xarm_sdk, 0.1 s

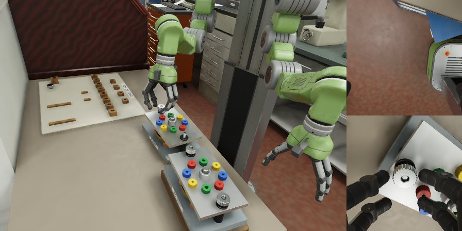R 473 23 100, 17 8 -98, -41 91 0, 32, tips 18 -24 147, 18 24 147, -18 24 147, -18 -24 146. L 358 467 72, 0 0 -100, 0 -100 0, 126, tips 18 74 147, 18 -74 147, -18 -74 147, -18 74 147. Base. Camera 914 590 520, -57 -63 -53, -77 64 7
right.set_servo_cartesian([473.1, 23.4, 99.5, 179.9, 10.8, -155.9])
right.set_gripper_position(216)
right.move_thumb(18.5, -23.9, 146.6)
right.move_index(18.4, 24.2, 147.1)
right.move_middle(-18.4, 23.7, 146.9)
right.move_ring(-18.4, -23.8, 146.1)
left.set_servo_cartesian([357.7, 467.3, 72.5, 179.9, 0.1, 0.0])
left.set_gripper_position(850)
left.move_thumb(18.4, 74.0, 146.6)
left.move_index(18.4, -74.1, 146.5)
left.move_middle(-18.4, -74.1, 146.5)
left.move_ring(-18.4, 74.1, 146.5)
base.move(0.0, 0.0, 0.0)

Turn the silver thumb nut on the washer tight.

right.set_servo_cartesian([467.1, 30.3, 98.6, 179.9, 10.7, -124.9])
right.set_gripper_position(219)
right.move_thumb(18.5, -23.1, 146.5)
right.move_middle(-18.4, 24.0, 147.0)
right.move_ring(-18.4, -23.5, 146.1)
left.set_servo_cartesian([357.7, 467.4, 72.4, 179.9, 0.1, 0.0])
